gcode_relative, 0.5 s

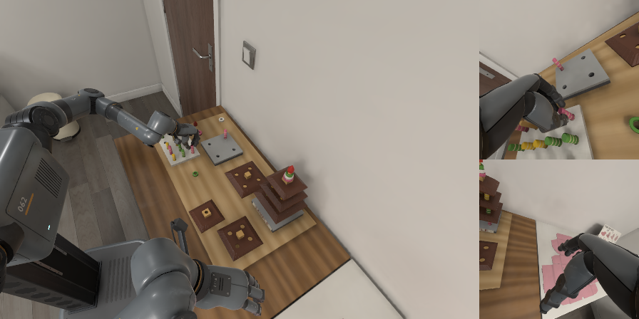R 562 -340 1094, 0 -1 -100, 96 -30 0, 96, tips 17 -13 122, 29 106 123, 6 107 125, -18 107 121. L 533 310 875, 1 1 -100, -83 -55 -2, 14, tips 17 -31 124, 25 -61 125, 6 -61 125, -13 -40 66. Base. Camera 530 -440 1664, 19 61 -77, 97 -24 5

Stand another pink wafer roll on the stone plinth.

T1 G91 G1 X-0.7 Y0.0 Z0.6
T2 G91 G1 X-0.1 Y-0.6 Z-0.5 A0.0 B0.0 C0.0 S7.1
T2 M100 (thumb) -0.1 1.0 0.2
T2 M100 (index) -0.5 0.5 -0.5
T2 M100 (middle) 0.0 7.7 0.2
